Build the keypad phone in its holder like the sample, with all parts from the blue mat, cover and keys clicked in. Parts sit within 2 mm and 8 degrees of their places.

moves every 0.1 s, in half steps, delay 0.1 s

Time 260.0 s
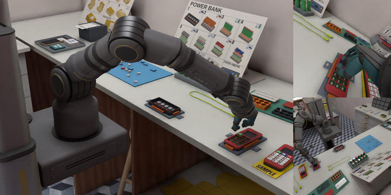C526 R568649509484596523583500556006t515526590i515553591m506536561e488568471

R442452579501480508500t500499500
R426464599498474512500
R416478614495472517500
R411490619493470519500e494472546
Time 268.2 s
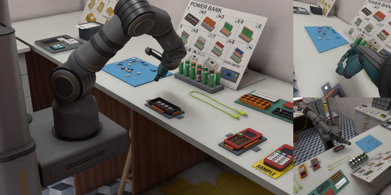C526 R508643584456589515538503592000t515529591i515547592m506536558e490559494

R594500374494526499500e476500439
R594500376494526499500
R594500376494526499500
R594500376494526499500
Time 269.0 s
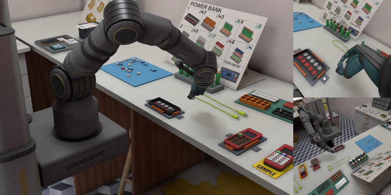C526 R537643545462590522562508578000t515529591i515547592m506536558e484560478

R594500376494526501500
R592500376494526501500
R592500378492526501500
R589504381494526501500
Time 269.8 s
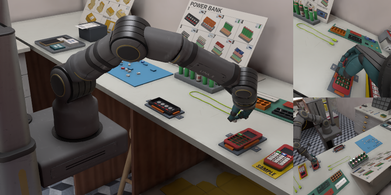C526 R565644508467591526580512558000t515529591i515547592m506536558e489569472

R518542475
R508538491
R503530496
R502520500
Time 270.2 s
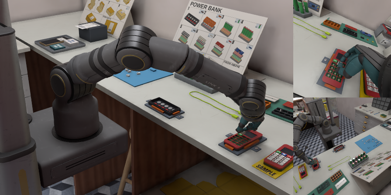C526 R569650502468591526583513555000t515529591i515547592m506536558e493573470

hold
hold
hold
hold
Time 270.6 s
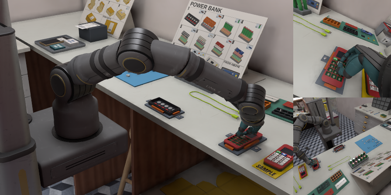C526 R570653502468591526583513554000t515529591i515547592m506536558e493575470

hold
hold
R500498502
hold
hold
R500500502
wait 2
R500502502500492500500
R500504502500488500500
R500506502500486500500
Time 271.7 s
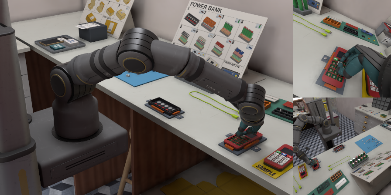C526 R570653503468591525582513556000t515529591i515547592m506536558e493575470

R500506502
hold
R500504500
R500502502
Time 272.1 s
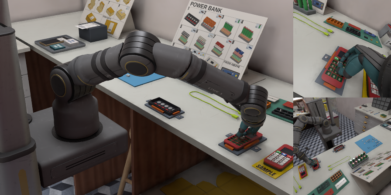C526 R569653503467591524579513560000t515529591i515547592m506536558e494576470

R501502504502500502500
R501500504503502505500
R501500504509502506500
R502502502519502505500
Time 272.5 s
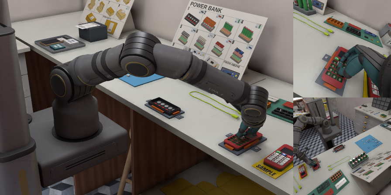C526 R569654503466591525579514560000t515529591i515547592m506536558e495577470

R502502500530500503500
R500504498535500498500
R499504496533500495500
R500504498525502496500
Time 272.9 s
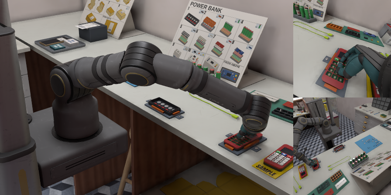C526 R569654503465586538579506561000t515528591i516546592m506536558e495582467

R500502498
R500502500
R500500500504500501500
hold
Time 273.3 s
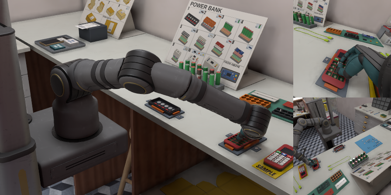C526 R569654503466583545580500560000t514528591i516546592m506536558e494585464

hold
R500500500500500500500
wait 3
Ri500499500
Rt500501500
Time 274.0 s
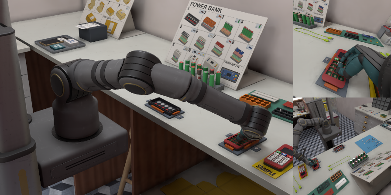C526 R569654503466582546580499561000t514529591i515546592m506536558e494586463

Rt500499500i500501500
Rt500498500
Rt500497500i500502500
Rt500498500i499504500m500500502
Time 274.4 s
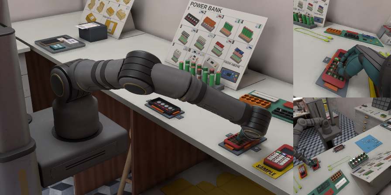C526 R569654503466582546580499561001t514528591i515547592m506536558e494586463

Rt501500500
Rt500501500m500500504
Rm500500502
Rm500500502
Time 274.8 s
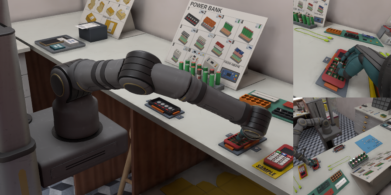C526 R569654503466582546580499561004t515527591i515551592m506536561e494586463

R500498502498500500500
R500496502489502492500
R500494502480504486500
R497494504473506481500
R497494504469506479500e473446506
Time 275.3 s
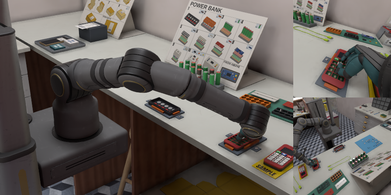C526 R569654503469585543580499560004t514527591i515551592m506536562e493583464

R495496503467506478500
R498496502467506478500
R498496502476504484500
hold
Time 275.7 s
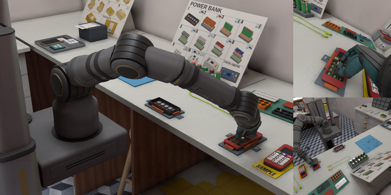C526 R569654503480594528582500557004t514527591i515551592m506536562e490575465

hold
Rt500503500i500496500
Rt500505500i501494500
hold
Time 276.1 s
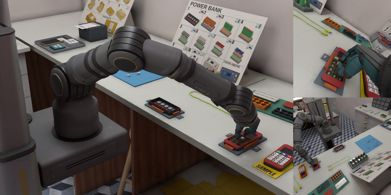C526 R569653503484596523583500556003t514528591i515550592m506536562e488572466

Rt500504500i501494499
Rt500503500
R500502502t500503500
R500504502t500504500
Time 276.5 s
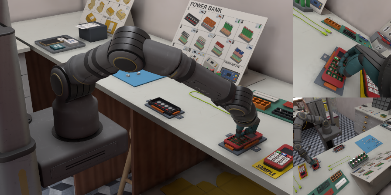C526 R569653503484596523583500556000t515533591i516544592m506536562e488572466

R500510502t500502498i500497498
R502512500i501496498m500501498
R502516500t501502498m500500498
R502516500m500500497
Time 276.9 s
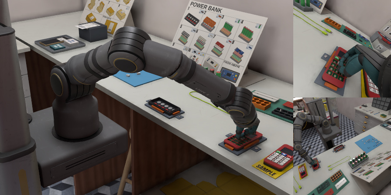C526 R569654503484596523583500556000t514534590i516543592m506536561e489573466

Rt501505498i501495497
Rt501508497i501493496m500500497
R500512502
Rm500500497
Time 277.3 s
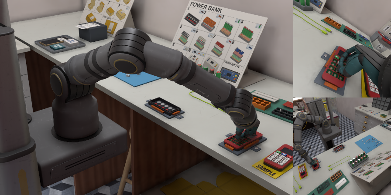C526 R569655503485596523583500556000t516534589i517542591m506536558e489573466

hold
Rm500500497
hold
Rm500501498
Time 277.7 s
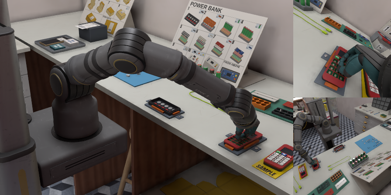C526 R569655503485596523583500556000t515534589i516542591m506536555e489573466

hold
R502508502
R502500502
R502492502t501506498i501494497
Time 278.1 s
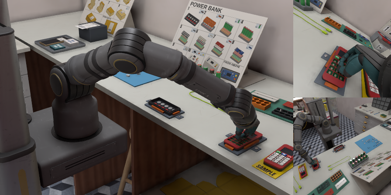C526 R569655503485596523583500556000t515534589i516542591m506537553e489573466

R500488502t500501500i500501499m500500503
R497480508500502500500t500494501i499508500m500500505
R489474518t500491501i498511500m500498507
R477470539500504502500m499499507
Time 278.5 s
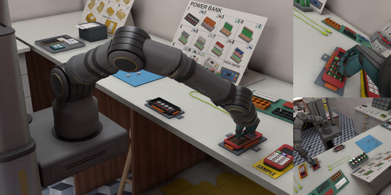C526 R569653503484596523583500556000t515532590i516547591m506537557e488572466

R463472565501506504500
R448478589501510506500
R435486609501512508500
R429494620500512510500
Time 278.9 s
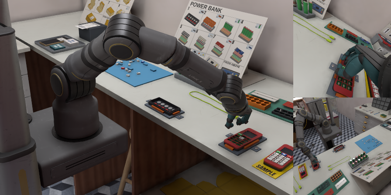C526 R563649513484596524585501553007t515526591i515553591m505536562e485566469

R424498627500512512500
R423500629498512514500
R423500629497512516500
R423500629497512518500
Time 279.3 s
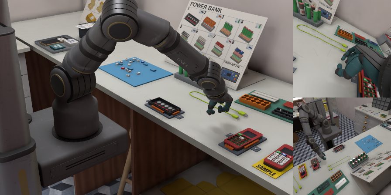C526 R552649532479595525588507547007t515526591i515553591m505536562e482558479

R423502629499512518500
R421500631499512516500
R421500629499512516500
R421500629500512514500
